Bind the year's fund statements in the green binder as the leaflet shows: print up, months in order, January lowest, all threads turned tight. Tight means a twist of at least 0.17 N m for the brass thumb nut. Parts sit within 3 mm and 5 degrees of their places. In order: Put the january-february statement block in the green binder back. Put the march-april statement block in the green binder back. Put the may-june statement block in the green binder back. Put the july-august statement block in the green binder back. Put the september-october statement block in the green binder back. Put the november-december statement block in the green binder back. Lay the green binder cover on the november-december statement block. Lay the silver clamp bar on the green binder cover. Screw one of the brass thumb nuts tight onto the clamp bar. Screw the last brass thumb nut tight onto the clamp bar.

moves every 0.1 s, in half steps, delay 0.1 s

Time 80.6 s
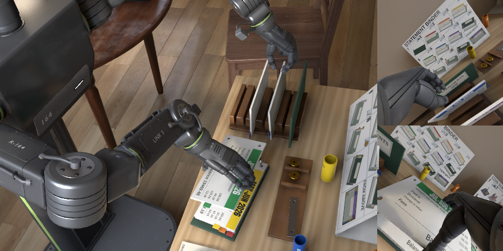C546 R500700404504600500591496459081t512480598i518596601m503594602r490594600l476588586e439630351 L538678471495600500405495532013t512473604i519447605m505448605r492466555l482467550e475621540

R498540502 L502548514
R498520498 L498526502
R496506499500500500500 L496508501500500498500
hold
hold
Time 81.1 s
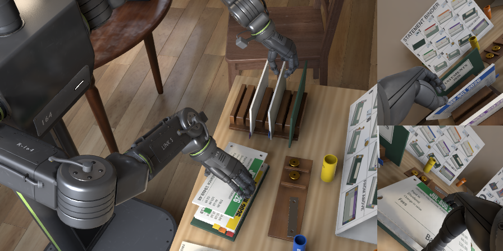C546 R500708405499600501590501457081t513480598i518596601m503594602r490594600l476588586e440635354 L540687476499600500406499534013t512473604i519447605m505448605r492466555l482467550e473625542

hold
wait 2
R498498496 L498496496
hold
hold
L496498497
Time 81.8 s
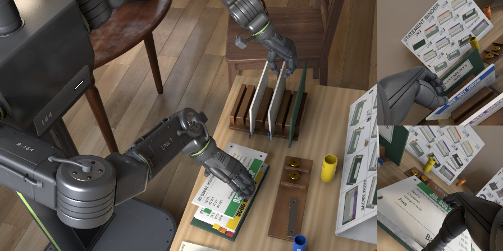C546 R500708404499600501590501457081t513480598i518596601m503594602r490594600l476588586e440635354 L540687476500600500406500534013t512473604i519447605m505448605r492466555l482467550e473625542

hold
Rm501500500r499496501 L496498499
hold
hold
Rr500498501
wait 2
R498504498505500495500t498503501m500499500r501496501 L492514501
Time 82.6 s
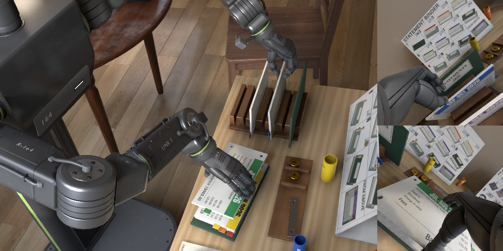C546 R500708404499600501590501457081t513480598i517596600m504595602r489594600l476588586e440635354 L540687476500600500406500534013t512473604i519447605m505448605r492466555l482467550e473625542

R498512498509498493500e493508491 L488530504
R498518496509498493500 L488536504
R496520499 L490532503
R496520499504500498500 L494528501
R498516500 L496524501
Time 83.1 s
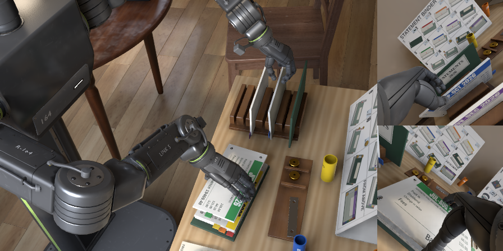C546 R500711404503600505591500458081t513480598i517596601m504594602r490593600l476588586e439637352 L539693476500600500406500534013t512473604i519447605m505448605r492466555l482467550e473625542

R498512498
hold
hold
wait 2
R498502500 Lt500496500i501505500m500505500
R498508500
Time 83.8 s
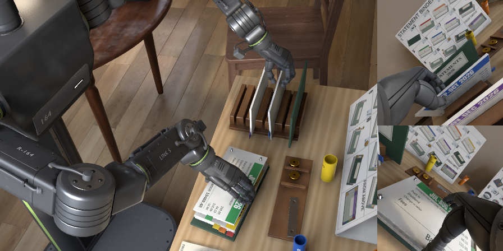C546 R500713404503600506591500458081t513480598i517596601m504594602r490593600l476588586e439639352 L539695476500600500406500534013t512473604i519447605m505448605r492466555l482467550e474625541

R498514500 Lt500496500i500506500m500505500
R496518499502500500500 Lt500496500i500506500m500505500
R496516499 Li500506500m500505500
R496514499 Lt501500500i499503499m500501499
R498512500 Lt502487495i497508496m499506496r500500499
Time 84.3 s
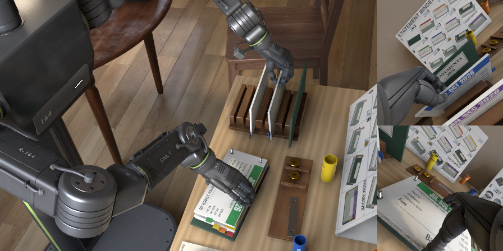C546 R500716404503600507591500458081t513480598i517596601m504594602r490593600l476588586e439641353 L539695476500600500406500534002t512469605i521454607m505454606r492466555l482467550e474625541

R498510500 L496500501t504474487i496513493m499512492r500500497l501500498
Lt505468481i496517490m499515490
R498502500500500500500t499504501m499499500r500498501 Lm498514492r500500498
Lt504469482i496519491m497516492r500500498l500500498
Li496519491r500500498
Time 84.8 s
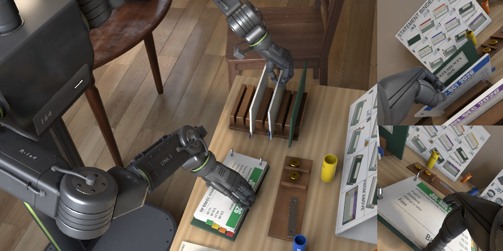C546 R500718404503600507591500458081t513480598i517596601m504595602r490593600l476588586e438642353 L539695476500600500406500534000t513466603i519455605m505455604r492466553l482467548e474625541

Rt499503501r500496502 Lm498516491r500500498l500500498
hold
Lr500500498l500499498
Rr500495502
hold
Lr500499498l500499498
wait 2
Rt500502501i500496502r500497501
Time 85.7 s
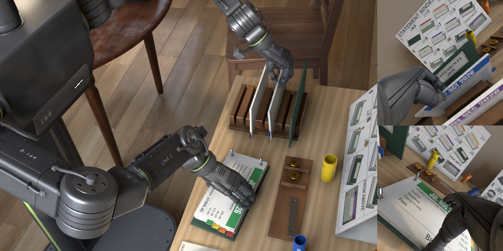C546 R500718404503600507591501458081t513481599i517596600m503595602r489593601l476588586e439642353 L539695476500600500406500534000t513467604i520455606m506455605r492466547l482465543e474625541

Rt500501500i500500501m501500500r500500501 Lr499499500
Rt500499499i500501499m500501499r500501499l500501499
Rt499498499i500501499m500502499r500501499l500502499
Rt500497498i500501498m500503498r500502498l500503498
R496498499t499497498i500503497m500503498r500503498l500503498
Rt497493494i500509492m500509494r500512492l499511491
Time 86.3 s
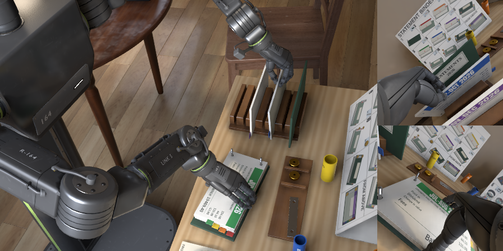C546 R500718404503600507591500458081t514478597i517598600m503597601r489595600l476590584e438642353 L539695476500600500406500534000t513467604i520455606m506455605r491465547l482465542e474625541

Rt499493494i500511490m500509494r500510493
Rt500496496i500509491r500508494
Rt501500500i500502498m500503498r500503497l500504496
Rl499504496
Ri500498502
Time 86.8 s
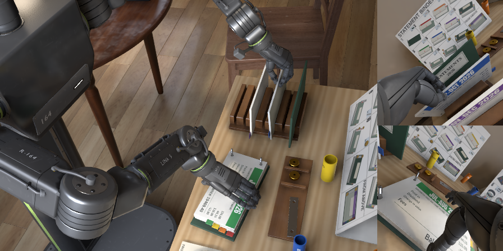C546 R500718404503600507591500458081t512471591i517609590m503607594r489607591l476600576e438642353 L539695476500600500406500534000t513467604i520455606m506455605r491465547l482465542e474625541

L496484499
L496458499
R498486500 L498422498
R496464501e504476498 L498388498
R493438493499498494500e498458482 L496366499
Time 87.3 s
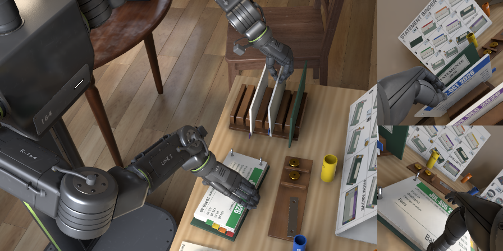C546 R500718404503600507591501458081t513472592i517607592m503607594r489608590l475603572e438642353 L539690476500600500406500533000t513467604i520455606m506455605r491465547l482465542e473625543

R484418482496494486500e487448465 L496356497
R474416469493488479500e473446447 L487372476503498506500
R466428458490484471500 L472402441504492516500
R462444453489482465500 L460442406505488526500
R459454449489480461500 L450476381506486531500
